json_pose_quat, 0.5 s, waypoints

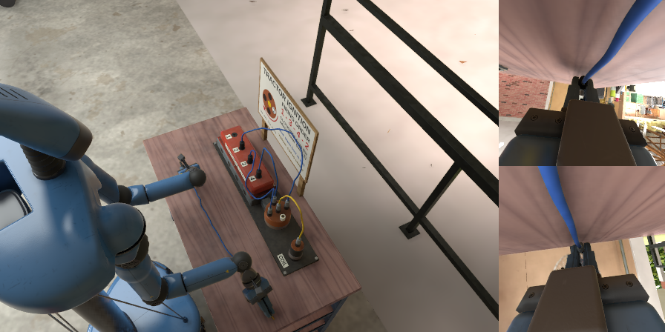R 377 -497 828, -4 -76 -64, 100 -6 0, 11. L 507 247 829, 13 76 -64, -99 17 0, 14. Base. Camera 40 -757 2319, 39 45 -81, 77 -64 1
{"right": {"position": [0.377, -0.497, 0.828], "rotation": [0.291, 0.659, 0.623, -0.305], "gripper": 0.011}, "left": {"position": [0.507, 0.247, 0.829], "rotation": [0.323, -0.584, 0.693, 0.273], "gripper": 0.014}, "base": [0.000, 0.000, 0.000]}

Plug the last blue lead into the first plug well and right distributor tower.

{"right": {"position": [0.375, -0.497, 0.861], "gripper": 0.000}, "left": {"position": [0.506, 0.247, 0.862], "rotation": [0.324, -0.584, 0.692, 0.273], "gripper": 0.000}}
